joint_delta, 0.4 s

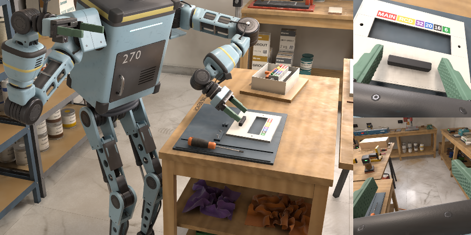R joints 34 54 52 129 -88 79 -6, 372 -436 1333, 91 40 -7, 41 -90 15, 110. L joints 101 27 -120 120 -158 98 128, 484 165 905, 76 29 -57, 36 -93 1, 82. Torso joints 472. Base. Camera 1457 -1217 1678, -62 65 -43, 73 69 -1

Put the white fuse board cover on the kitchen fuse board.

L478496490467477477503500 B500500500
